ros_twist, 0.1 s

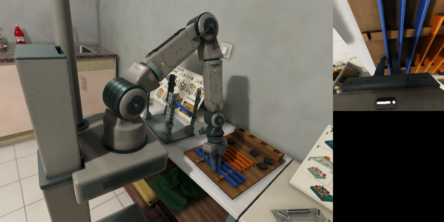R 422 -160 28, 1 -34 -94, 100 3 0, 20. Base. Camera -148 -513 604, 52 71 -47, 83 -54 11

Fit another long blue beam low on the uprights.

twist: {linear: {x: 0.002, y: 0.004, z: -0.001}, angular: {x: 0.00, y: 0.00, z: 0.00}}
gripper: {position: 0.000}
cmd_vel: {linear: {x: 0.000, y: 0.000}, angular: {z: 0.00}}
